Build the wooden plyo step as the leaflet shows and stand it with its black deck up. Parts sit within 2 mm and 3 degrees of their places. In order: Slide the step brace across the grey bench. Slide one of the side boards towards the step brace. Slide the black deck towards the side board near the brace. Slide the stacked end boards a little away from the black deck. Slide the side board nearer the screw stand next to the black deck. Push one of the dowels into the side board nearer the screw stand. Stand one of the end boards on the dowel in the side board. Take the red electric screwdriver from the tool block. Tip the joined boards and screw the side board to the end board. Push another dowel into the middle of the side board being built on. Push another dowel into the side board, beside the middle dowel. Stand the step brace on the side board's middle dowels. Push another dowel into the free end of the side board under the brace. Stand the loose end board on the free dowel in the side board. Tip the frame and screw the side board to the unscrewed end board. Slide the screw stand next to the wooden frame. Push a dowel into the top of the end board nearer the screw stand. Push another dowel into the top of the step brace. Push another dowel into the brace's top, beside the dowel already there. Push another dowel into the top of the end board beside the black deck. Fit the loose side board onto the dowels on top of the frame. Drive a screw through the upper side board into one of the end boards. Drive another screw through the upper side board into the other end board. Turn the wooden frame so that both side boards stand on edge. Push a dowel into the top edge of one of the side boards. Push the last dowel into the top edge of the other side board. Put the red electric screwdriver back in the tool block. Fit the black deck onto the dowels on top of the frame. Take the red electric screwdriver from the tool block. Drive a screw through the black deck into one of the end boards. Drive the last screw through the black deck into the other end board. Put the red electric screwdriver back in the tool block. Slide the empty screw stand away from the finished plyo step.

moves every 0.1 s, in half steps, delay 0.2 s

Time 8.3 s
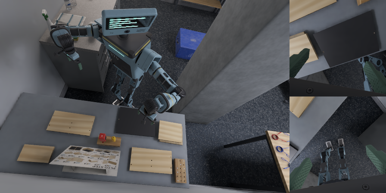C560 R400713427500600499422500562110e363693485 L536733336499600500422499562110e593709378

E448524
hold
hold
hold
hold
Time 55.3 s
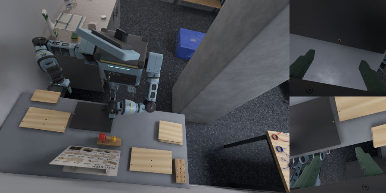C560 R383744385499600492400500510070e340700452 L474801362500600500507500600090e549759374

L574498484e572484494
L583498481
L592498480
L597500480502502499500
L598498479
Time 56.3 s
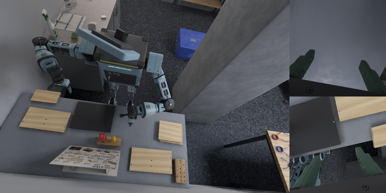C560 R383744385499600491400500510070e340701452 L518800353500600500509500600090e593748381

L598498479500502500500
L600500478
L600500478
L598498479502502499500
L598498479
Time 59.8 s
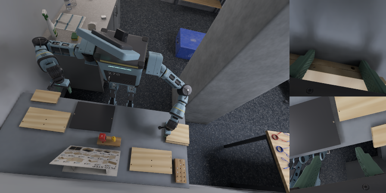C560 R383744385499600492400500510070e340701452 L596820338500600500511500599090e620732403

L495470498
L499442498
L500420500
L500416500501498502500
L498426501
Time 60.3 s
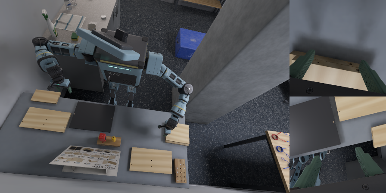C560 R383744385499600491400500510070e340701452 L595808338500600500511500599090e622727405

L498456501
hold
hold
hold
L500500500
B499502498
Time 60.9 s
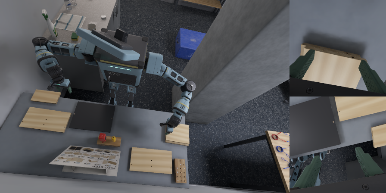C560 R383745385499600492400500510070e340701452 L595798338500600500511500599090e624722406

B497505493
B495509488
B493513484
B491517479
B489520475
B488523471
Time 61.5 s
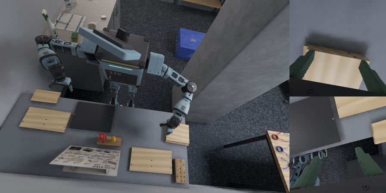C560 R385745391499600492401500514070e346701462 L595798336500600500515500599090e628722402

B487526467
B486528464
B484531461
B483533459
B483535456
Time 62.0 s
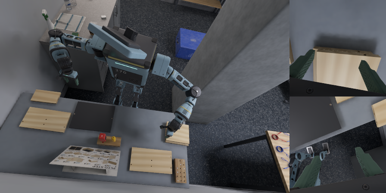C560 R393745409498600492403500526070e365701485 L595798328500600500527500596090e636722389

B482537454
B481538453
B481538452
B481538451
B481538451
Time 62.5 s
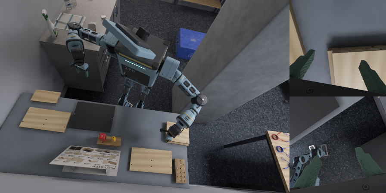C560 R408745431496600492409500541070e388701508 L594798319500600500542500591090e644722375

B481539452
B482538453
B482536454
B483535456
B483533459
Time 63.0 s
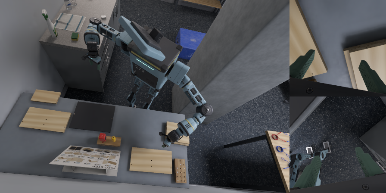C560 R431744455495600493419500559070e431701537 L591798308500600500559500580090e651722350

B484531461
B486529464
B487526468
B488522471
B490519475
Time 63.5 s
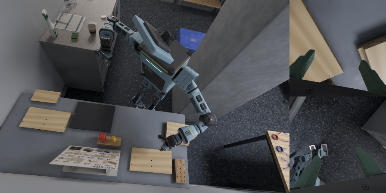C560 R451744469494600494429500570070e463701550 L587798300500600500571500570090e652722333

B492516479
B493513484
B495509488
B497505493
hold
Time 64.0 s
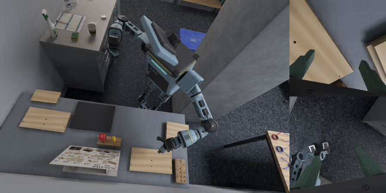C560 R463744476493600495435500576070e479701555 L584798296500600500577500564090e652722324

hold
hold
hold
hold
E503500
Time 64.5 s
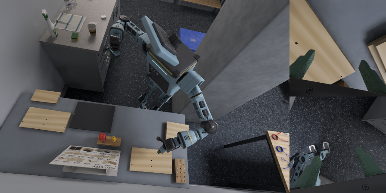C560 R464745477493600495436500576070e480701555 L583798295500600500577500564090e652722324

E520497
E549491
E583485
E611480
E628477
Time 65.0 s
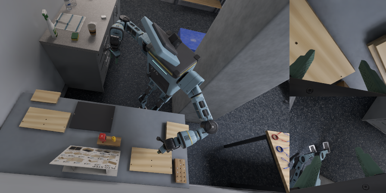C560 R464744477493600495436500576070e480701555 L583798295500600500577500564090e652722324

E630476
E615479
E587484
E551491
hold
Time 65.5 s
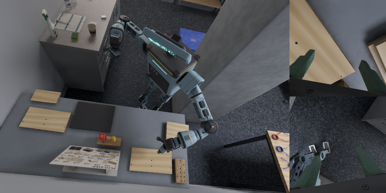C560 R464744477493600495436500576070e480701555 L583798295500600500577500564090e652722324

hold
hold
hold
hold
hold
L487500484500494500510
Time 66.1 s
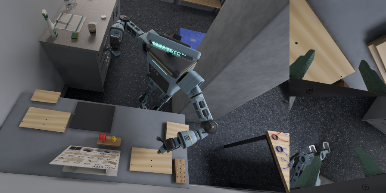C560 R464744477493600495436500576070e480701555 L583798295500600500577500564090e652722324

L473502466500488500500
L460504449500484500500
L450502436500480500500
L446504429498476501500
L446508431497476499500
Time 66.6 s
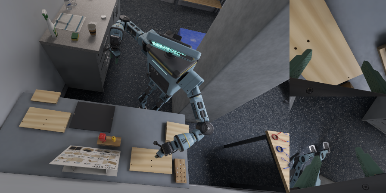C560 R464744477493600495436500576070e480701555 L575799285500600501569499572100e641729321

L455526443497482499500
L468544459498488501500
L484548476498492501500
L496540491
L501522497
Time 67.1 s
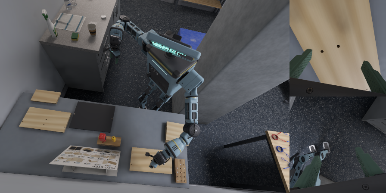C560 R464745477493600495436500576070e480701555 L565806272500600501557499582100e624735320

hold
hold
hold
L501518502
L501534502499500498500
L500538500
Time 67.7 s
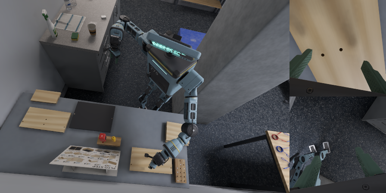C560 R464744477493600495436500576070e480700555 L565810271500600500557500582100e620737321

L499530498
L500528500
L500524500
L501526502
hold
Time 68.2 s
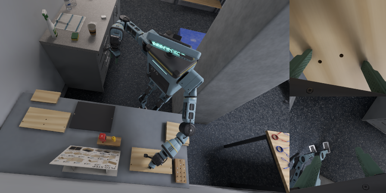C560 R464744477493600494436500576070e480700555 L564817271500600500556500583100e616740323

hold
hold
L485528510
L463528521
L441530535
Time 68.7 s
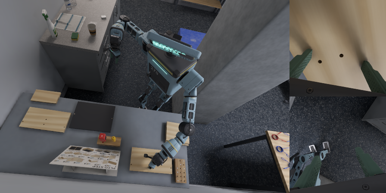C560 R464745477494600494436500576070e480701555 L564817271500600500556500583100e616740323

L440530539
L441530547e473512509
L446530558e484514509
L464530571500502500500
L482532583
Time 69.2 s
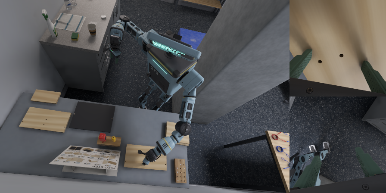C560 R464745477493600495436500576070e480701555 L551817279500600500556500583100e610741324

L498532587
L507532588
L509532587
L511532586
L511534586
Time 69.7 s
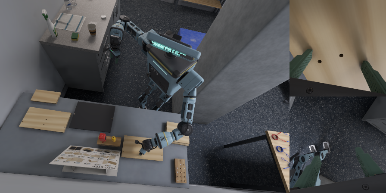C560 R464745477493600495436500576070e480701555 L546817298500600500557500582099e616744324

L511534586
L510534589
L512534588
L509534587
L502534585497500499500
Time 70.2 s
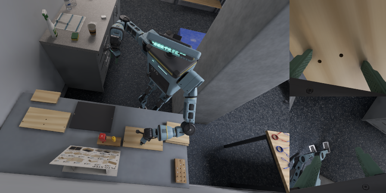C560 R464745477493600495436500576070e480701555 L548817321500600501557500582099e623747327

L487536581
L470536575
L456536572e451532524
L447536562
L442536560
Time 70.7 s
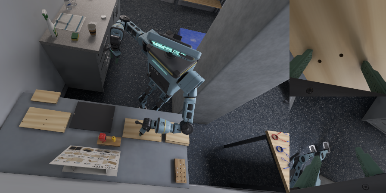C560 R464744477493600495436500576070e480701555 L543817341500600501557499582099e617752330

L444536559
L452536552
L463536541
L480536525
hold
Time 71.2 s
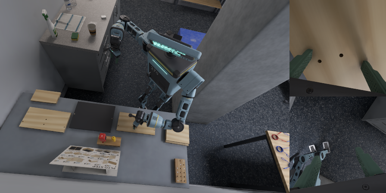C560 R464744477493600495436500576070e480701555 L529817354501600501557499582099e602757336

hold
L501524504
L503510501
L503492501500500500500
L503472501
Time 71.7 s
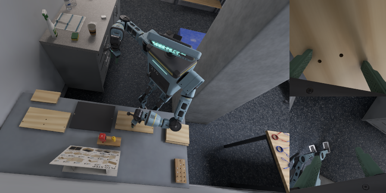C560 R464745477493600495436500576070e480701555 L527817355501600501557499582099e601757336

L500444500
L500430500
L500430500
L500438500
L500464500
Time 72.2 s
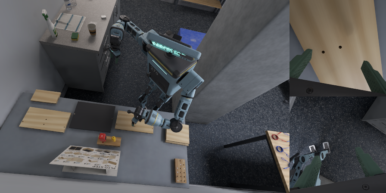C560 R464744477493600494436500576070e480700555 L527804355500600501557500582100e601754334

L501492502
hold
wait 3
L500504500
L500506500
hold
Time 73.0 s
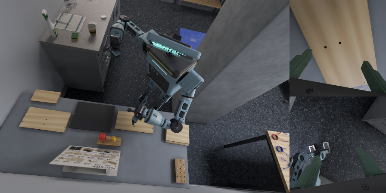C560 R464744477493600494436500576070e480700555 L527797355500600501557499582100e600751332

hold
hold
B500498500
B501492501
B502484501
B503476501
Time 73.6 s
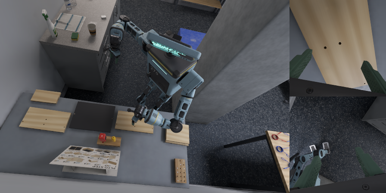C560 R463744477493600495435500576070e479700556 L526798356500600501557499582100e599751333

B503471501
B503471502
B503473502
B502477501
B502484500
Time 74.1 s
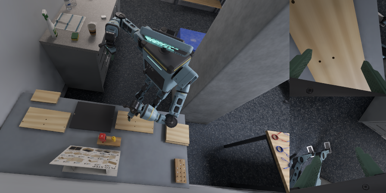C560 R452744487493600494435500576070e468701565 L516798366500600501556499583100e589752343

B501492500
hold
hold
hold
hold
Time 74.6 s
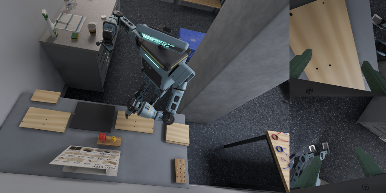C560 R449744490493600494435500576070e464700568 L513798369500600501556499583100e586751346

hold
hold
hold
L521500483500498500460
L542498464500494500460
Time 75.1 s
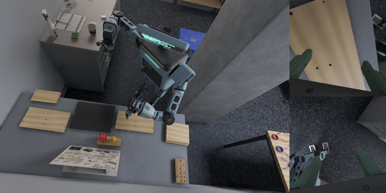C560 R449744490493600494435500576070e465701568 L513798369500600501556499583100e586752346

L553498455500492500460
L560500450500492500460
L568500443500492500460
L573498439500492500463
L578498435500490500500
